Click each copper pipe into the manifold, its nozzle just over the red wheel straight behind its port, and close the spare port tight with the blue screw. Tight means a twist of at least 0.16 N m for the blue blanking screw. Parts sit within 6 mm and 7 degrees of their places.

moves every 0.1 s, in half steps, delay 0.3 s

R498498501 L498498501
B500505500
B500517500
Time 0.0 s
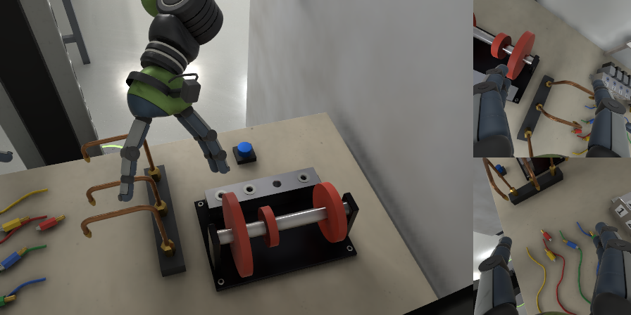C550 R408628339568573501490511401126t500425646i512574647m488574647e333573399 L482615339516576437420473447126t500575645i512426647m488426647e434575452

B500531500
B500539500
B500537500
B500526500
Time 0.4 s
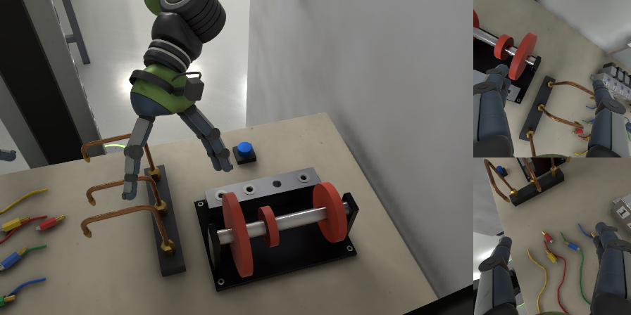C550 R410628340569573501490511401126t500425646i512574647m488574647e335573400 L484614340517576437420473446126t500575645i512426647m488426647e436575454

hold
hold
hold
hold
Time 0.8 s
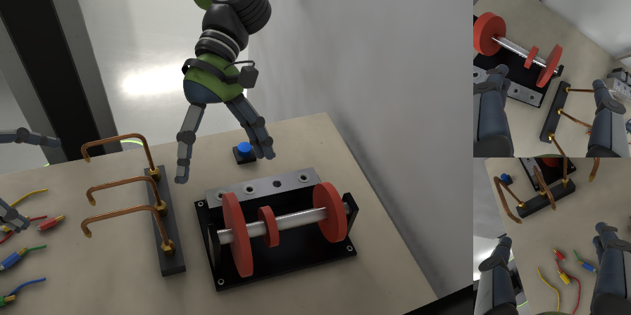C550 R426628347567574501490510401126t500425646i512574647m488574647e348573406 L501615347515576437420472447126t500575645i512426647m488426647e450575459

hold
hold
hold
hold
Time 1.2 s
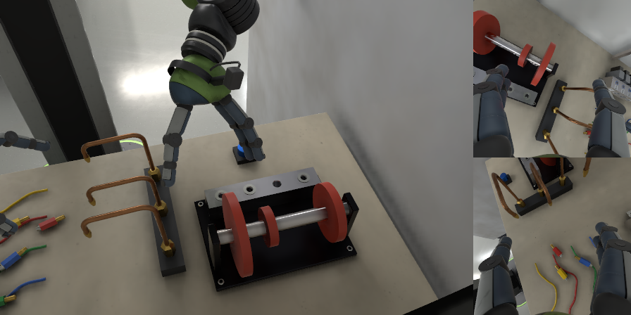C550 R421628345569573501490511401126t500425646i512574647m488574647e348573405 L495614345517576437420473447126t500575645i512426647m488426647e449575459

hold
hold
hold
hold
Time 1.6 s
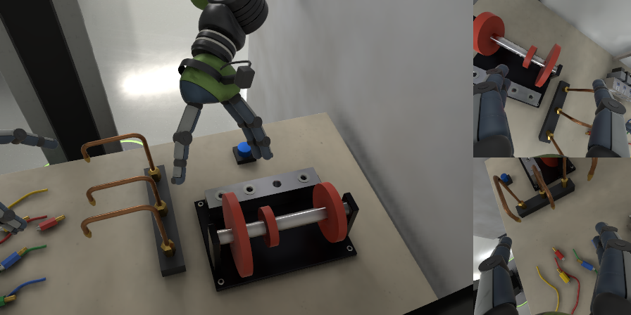C550 R424628346568573501490511401126t500425646i512574647m488574647e348573406 L498615346516576437420472447126t500575645i512426647m488426647e450575459

hold
L497500512499504498500t500493500i500507500m500507500
L492500519499508498500t500488500i500512500m500512500
L483500525499510496500t500488500i500512500m500512500
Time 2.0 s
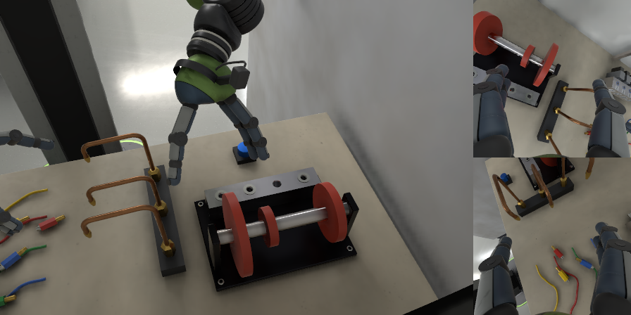C550 R423628346568573501490511401126t500425646i512574647m488574647e348573406 L497615345516576437420473447126t500575645i512426647m488426647e450575459

L482500526499512496500t500489500i500511500m500511500
L478502534498516494500t500489500i500511500m500511500
L477502539498518494500t500489500i500511500m500511500
L473502545497520492500t500489500i500511500m500511500
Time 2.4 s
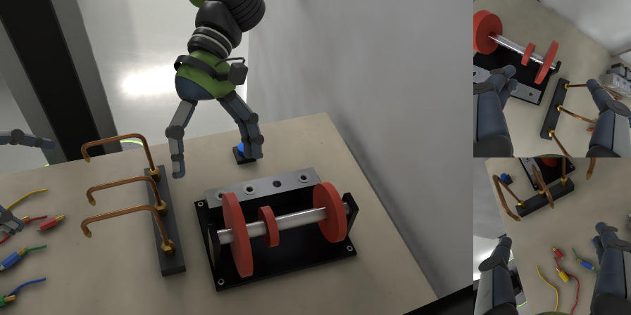C550 R423628346568573501490511401126t500425646i512574647m488574647e348573406 L496615348515575436418474450108t500563646i512438647m488438647e449576461

L473504547497520492500t500489500i500511500m500511500
L471506549497522492500t500489500i500511500m500511500
L470508550498522491500t500489500i500511500m500511500
L470508550498524491500t500489500i500512500m500512500
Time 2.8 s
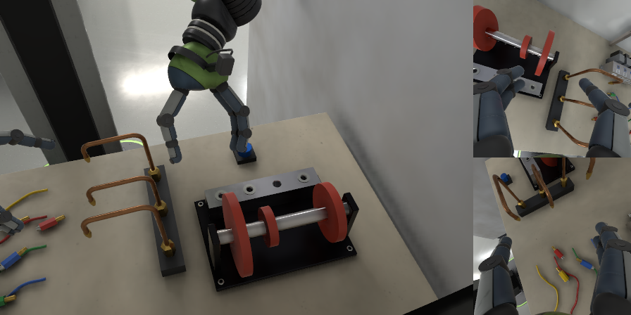C550 R423628346568573501490511401126t500425646i512574647m488574647e348573406 L492615354511574434412476459083t500551646i512450647m488450647e446576464

L470508550498524491500t500489500i500512500m500512500
L470510550498524494500t500488500i500512500m500512500
L470514550498522494500t500495499i500504499m500504499
L470518550497522492500t500484495i500512497m500512497
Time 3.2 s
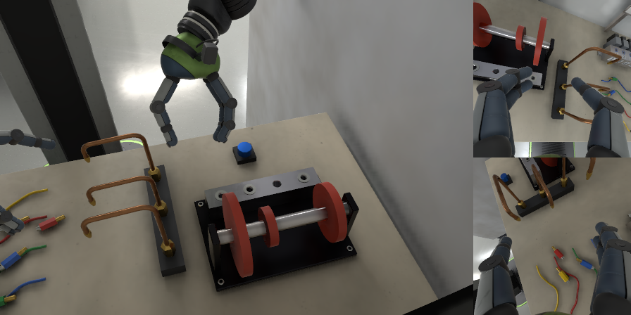C550 R423628346568573501490511401126t500425646i512574647m488574647e348573406 L487617362506573432406480471058t500538646i512463647m488463647e442577469

L469520548498522491500t500496499i500503499m500503499
L469524545498522491500t500486496i500511498m500511498
L468530541498522491500t500503502i500498501m500498501
L467536537498522491500t500504502
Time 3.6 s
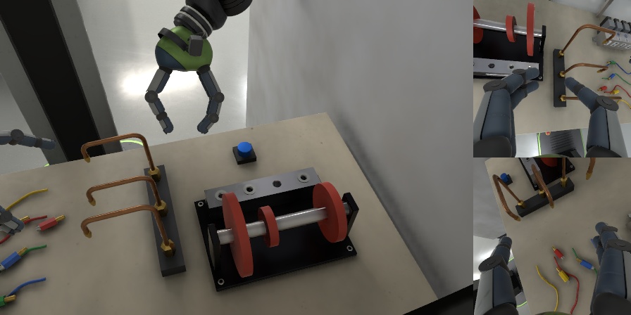C550 R423628346568573501490511401126t500425646i512574647m488574647e348573405 L482619370500572430403484483034t500525644i512474645m488474645e439577473

L468540534497524490500
L468544531499524488500i500498501m500498501
L467548527499522488500
L469548523500522490500
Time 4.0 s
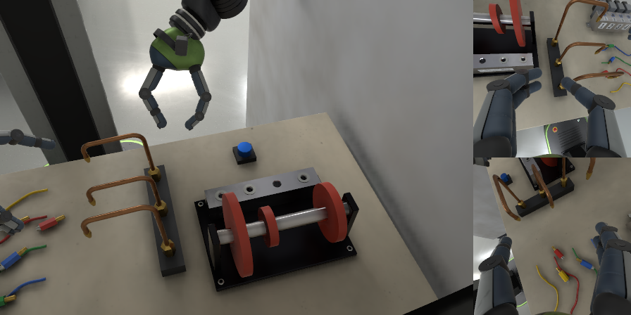C550 R423628346568573501490511401126t500425646i512574647m488574647e348573405 L477624376495571430401489495032t500525645i512475646m488475646e436577476

L470548520498522491500
L474544512498520491500
L479540505497518490500
L484536499499518488500
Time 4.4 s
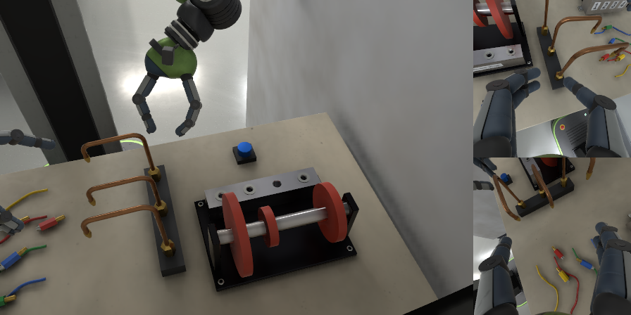C550 R423628346568573501490511401126t500425646i512574647m488574647e348573405 L472632380491571430400495508035t500527646i512474647m488474647e434577478

L485532496498518491500
L488528494500514493500
L490524490
L493518488500506497500
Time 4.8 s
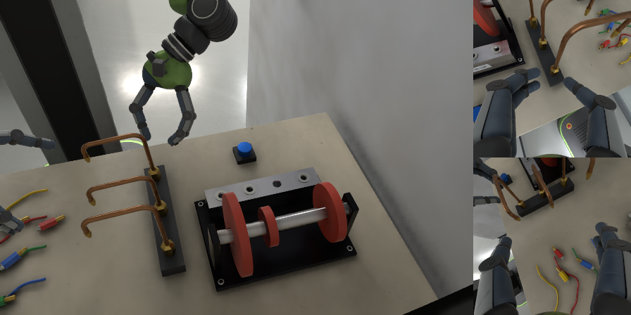C550 R423628346568573501490511401126t500425646i512574647m488574647e348573405 L468639381487571430402501519035t500527646i512474647m488474647e435577477

L495516486
L497510490
hold
L499500498499500498500
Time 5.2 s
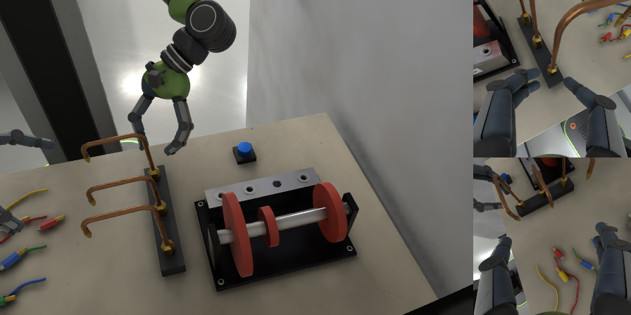C550 R423628346568573501490511401126t500425646i512574647m488574647e348573405 L467643379485571431403504525035t500527646i512474647m488474647e437577475

hold
hold
hold
hold
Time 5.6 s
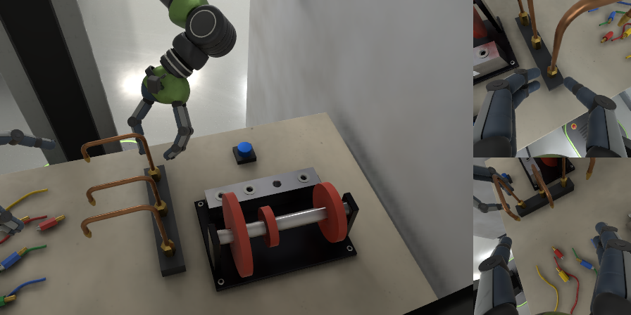C550 R423628346568573501490511401126t500425646i512574647m488574647e348573405 L467644378485571431403504525035t500527646i512474647m488474647e438577474

hold
L498498504
hold
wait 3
L498508491
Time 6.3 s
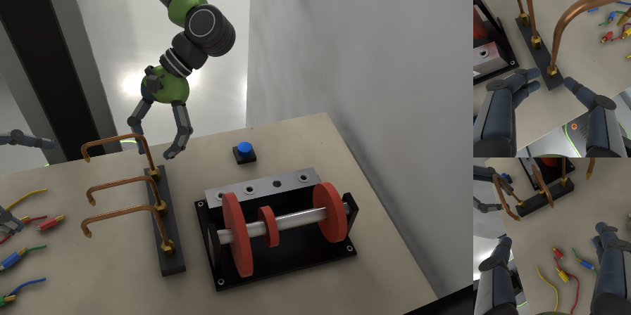C550 R423628346568573501490511401126t500425646i512574647m488574647e348573405 L467644378485571431403504525035t500527646i512474647m488474647e438577474

L496518481
L494526472500502500500
L493530470
L491526474
L493520480t500496500i500504500m500504500
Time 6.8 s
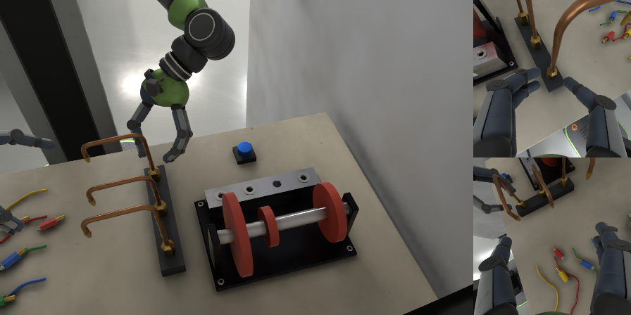C550 R423628346568573501490511401126t500425646i512574647m488574647e348573405 L466645377485571431403504525035t500527646i512474647m488474647e439577473

L493514488t500488500i500512500m500512500
L497510492i500512500m500512500
Lt500492497i500506498m500506498
Lt500497500i500503500m500503500
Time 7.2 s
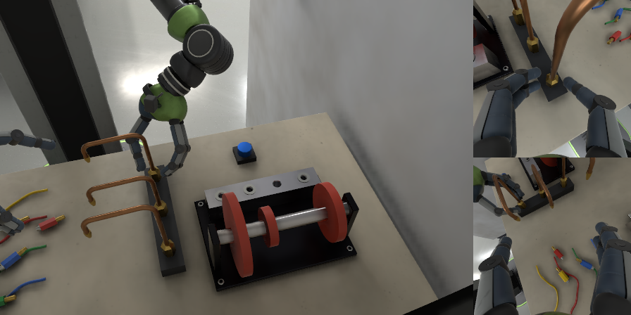C550 R423628346568573501490511401126t500425646i512574647m488574647e348573405 L465650372485571431404504526032t500525646i512475647m488475647e442577469

Lt500493497i500505498m500506498
L498498501t500483494i500513496m500514496
Lt500474486i500521491m500522491
Lt500473486i500521491m500523490
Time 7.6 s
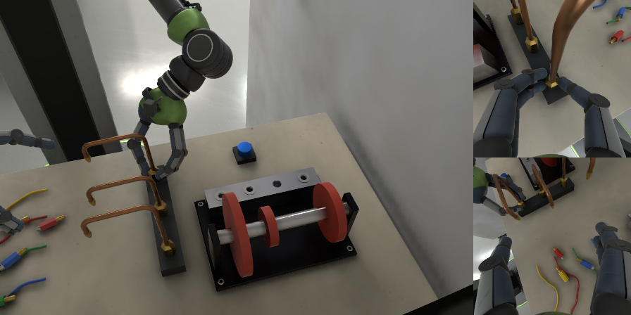C550 R423628346568573501490511401126t500425646i512574647m488574647e348573406 L465651371485571431404504526016t500517645i512484646m488483646e443577468

Lt500480490i500515494m500520492
Lt500485494i500510496m500517494
Lt500484493i500511496m500518493
Lt500483492i500512495m500519492
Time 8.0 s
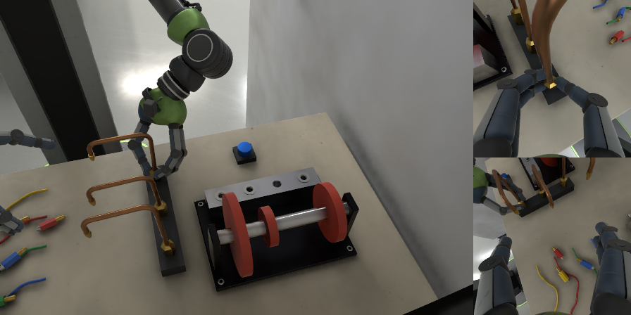C550 R423628346568573501490511401126t500425646i512574647m488574647e348573405 L465651371485571431404504526010t500513644i512488645m488484646e443577468

hold
Lt500483492m500518492
L498490501t500484493i500511496m500517493
L498476501
L498462501500496500500
L501454502499490498500t500485493
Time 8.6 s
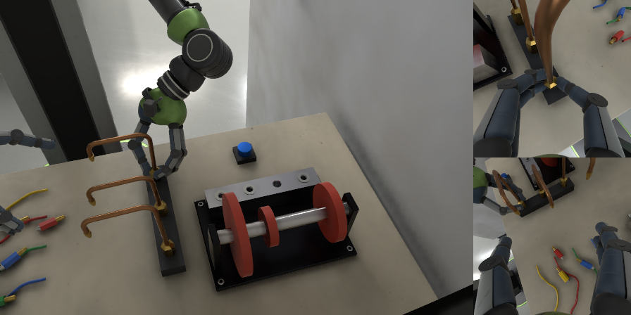C550 R423628346568573501490511401126t500425646i512574647m488574647e348573406 L465651371485571431404504526010t500513644i512488645m488484646e443577468

L510450500499476496500i500510496
L530450497498460494500t500488495i500508497m500514495
L557450493498446494500t500486494i500509496m500516494
L586456488499436496500t500485494i500510496
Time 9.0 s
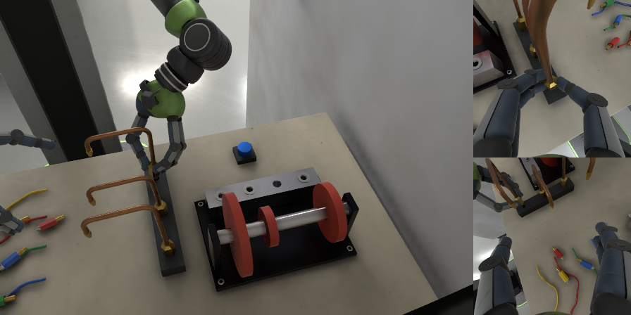C550 R423628346568573501490511401126t500425646i512574647m488574647e348573406 L465646371487571431403505523010t500513644i512488646m488484646e441577470

L608460485500428497500
L624466483499426498500
L630470483499426498500
L634472486499426498500
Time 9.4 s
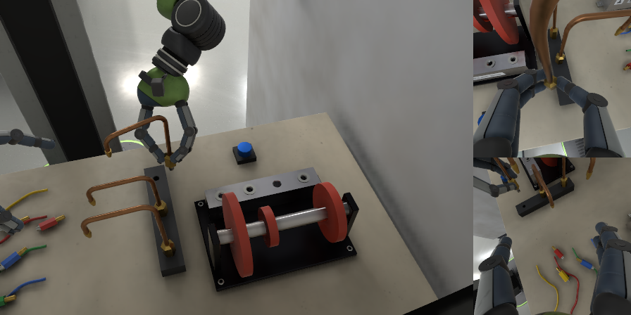C550 R423628346568573501490511401126t500425646i512574647m488574647e348573405 L473639370507571430400508498010t500513644i512488646m488484646e437577476

L635474487499426498500t500487494i500509496
L636476489499426498500
L636478489499428498500
L634484490499426498500
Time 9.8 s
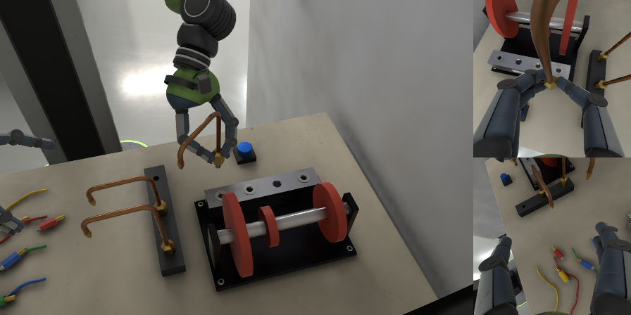C550 R423628346568573501490511401126t500425646i512574647m488574647e348573405 L495634367534571439409508458010t500513644i512488646m488484646e438577474

L626494491500428500500
L607508493502430499500
L578520494500440497500t500485494m500516493
L545532497500456497500
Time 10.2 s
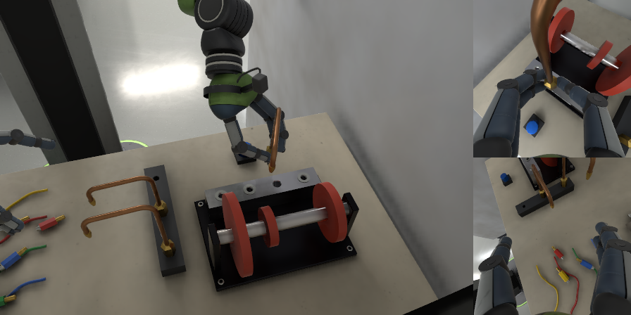C550 R423628346568573501490511401126t500425646i512574647m488574647e348573405 L521631366558571461438508422010t500514644i512488646m488484646e443577468

L519530498498472497500
L504520499499486498500
L500508500
hold
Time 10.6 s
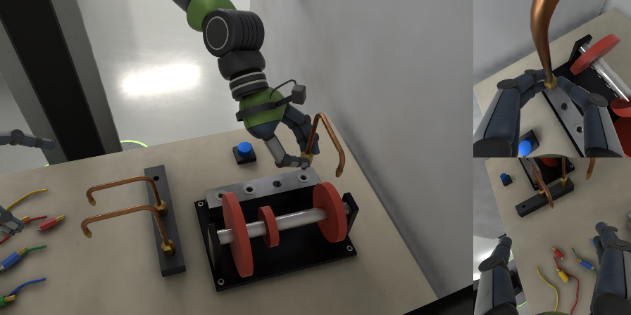C550 R423628346568573501490511401126t500425646i512574647m488574647e348573406 L534635365567572482466509406010t500514644i512488646m488485646e449575460

hold
hold
L497506502502504496500
L497514502504506495500
L495520504
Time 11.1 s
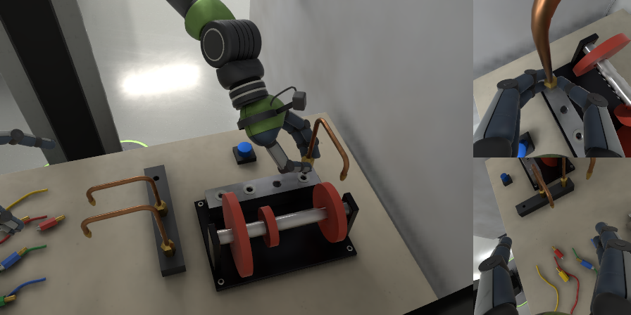C550 R423628346568573501490511401126t500425646i512574647m488574647e348573406 L534637365569571484470508405010t500514644i512488646m488485646e450575458

L497520502
L500520503500502497500
L500522503
L498522501
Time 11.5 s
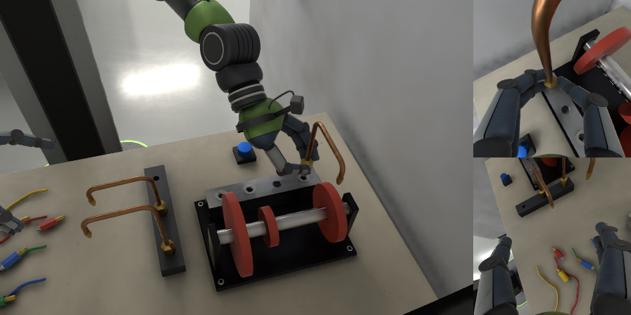C550 R423628346568573501490511401126t500425646i512574647m488574647e348573406 L534639365569570484468510406010t500514644i512488646m488485646e450575458

L498522501
L498520501
L498520501
L498522504
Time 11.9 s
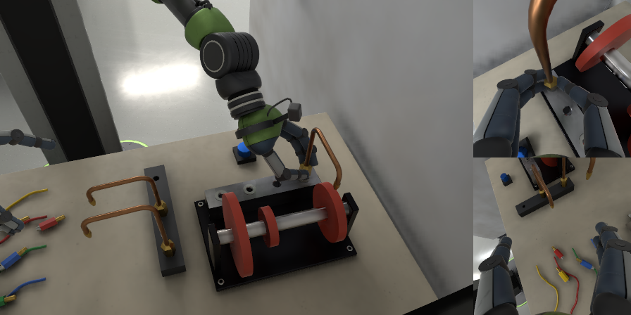C550 R423628346568573501490511401126t500425646i512574647m488574647e348573406 L534642365570569483467511406010t500514644i512488646m488485646e451575457

L498528504
Li500511496m500518493
L498524504t500482491i500514494m500516494
L498514504t500481491i500515494m500518494
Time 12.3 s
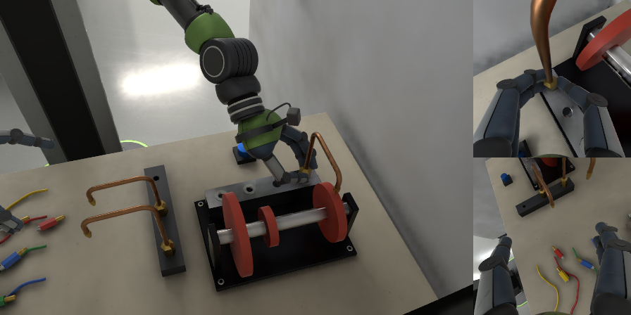C550 R423628346568573501490511401126t500425646i512574647m488574647e348573406 L534644365571568483467511406010t500513644i512487645m488484646e452574456

L498506507t500480490i500516493m500519493
L498496507t500479489i500517492m500520492
L498490507i500517493
hold
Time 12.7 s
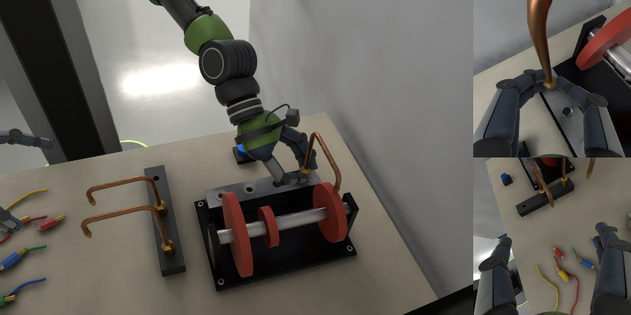C550 R423628346568573501490511401126t500425646i512574647m488574647e348573405 L534645365571568483467511406010t500512643i512487645m488484646e452574455

L498490504m500521492
hold
hold
Lt500479489i500514494m500519492
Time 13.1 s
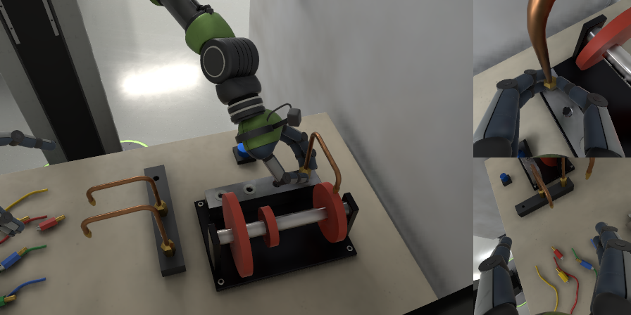C550 R423628346568573501490511401126t500425646i512574647m488574647e348573405 L534644365570569484467511406009t500513644i512488645m488484646e451575457

Lt500480490i500512495m500518493
L498494504t500490496i500506498m500509497
L498496504t500499500i500501500m500501500
L498498504t500501500i500499500m500499500
Lt500502500i500497500m500497500
L490492503t500503500i500496500m500496500
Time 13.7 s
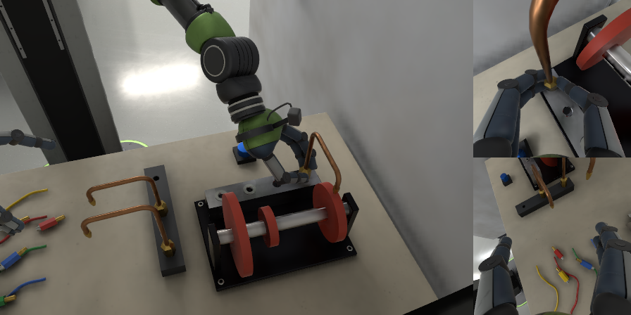C550 R423628346568573501490511401126t500425646i512574647m488574647e348573406 L534644365570570484467511406010t500513644i512489645m488484646e451575457

L475478506t500508500i500489500m500492500
L458462511500504500500t500511500i500486500m500492500
L448452514501514502500t500508500i500489501
L441454514504528502500i500494501
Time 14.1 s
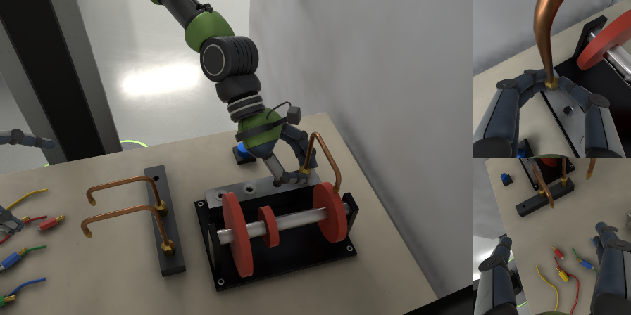C550 R423628346568573501490511401126t500425646i512574647m488574647e348573406 L534644366570569483467511406015t500517645i512487645m488483646e451575457

L433462510505546504500i500499501
L425474503505560504500
L420484497504570505500t500501501
L418494494504574505500
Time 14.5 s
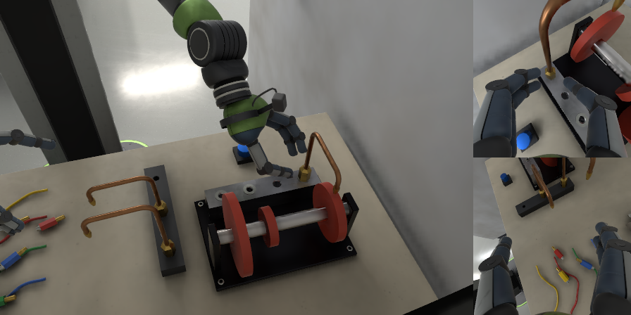C550 R423628346568573501490511401126t500425646i512574647m488574647e348573406 L526637367568570479461511409035t500526645i512474646m488475646e446576463

L418500494502574506500
L421502494500574507500
L419504495498574507500
L423506497498574507500
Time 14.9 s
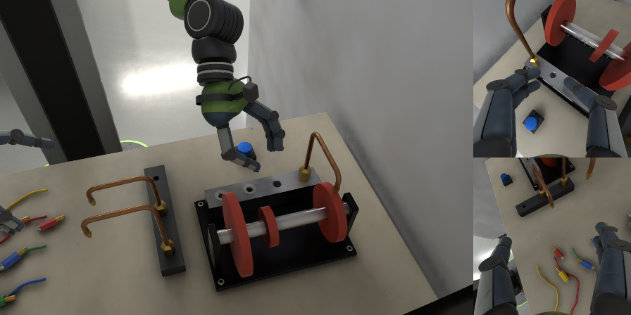C550 R423628346568573501490511401126t500425646i512574647m488574647e348573405 L513634366556572459431513428036t500527645i512474647m488474646e442577469

L422508498498576507500
L424508499498576507500
L424508499498574507500
L426510498498574507500
